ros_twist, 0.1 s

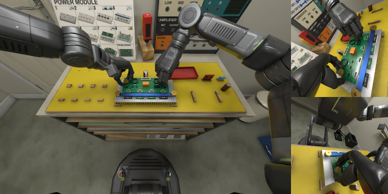R 482 -95 78, 0 0 -100, -78 63 0, 28, tips 15 25 124, 24 68 126, 6 68 125, -10 40 66, -22 39 60. L 481 91 76, 0 0 -100, -77 64 0, 28, tips 15 -25 125, 24 -68 125, 7 -69 125, -10 -40 66, -21 -39 59. Base. Head 0 45. Camera 180 -1 410, 54 0 -84, 0 -100 0

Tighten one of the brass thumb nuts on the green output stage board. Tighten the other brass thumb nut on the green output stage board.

right_twist: {linear: {x: 0.000, y: 0.000, z: 0.000}, angular: {x: -0.01, y: 0.01, z: 0.89}}
right_gripper: {position: 0.029}
right_thumb: {thumb_x: 0.000, thumb_y: 0.000, thumb_z: 0.000}
right_index: {index_x: 0.000, index_y: 0.000, index_z: 0.000}
right_middle: {middle_x: 0.000, middle_y: 0.000, middle_z: 0.000}
right_ring: {ring_x: 0.000, ring_y: 0.000, ring_z: 0.000}
right_little: {little_x: 0.000, little_y: 0.000, little_z: 0.000}
left_twist: {linear: {x: 0.000, y: 0.000, z: 0.000}, angular: {x: 0.02, y: 0.02, z: 0.90}}
left_gripper: {position: 0.028}
left_thumb: {thumb_x: 0.000, thumb_y: 0.000, thumb_z: 0.000}
left_index: {index_x: 0.000, index_y: 0.000, index_z: 0.000}
left_middle: {middle_x: 0.000, middle_y: 0.000, middle_z: 0.000}
left_ring: {ring_x: 0.000, ring_y: 0.000, ring_z: 0.000}
left_little: {little_x: 0.000, little_y: 0.000, little_z: 0.000}
cmd_vel: {linear: {x: 0.000, y: 0.000}, angular: {z: 0.00}}
head: {pan: 0.00, tilt: 0.00}
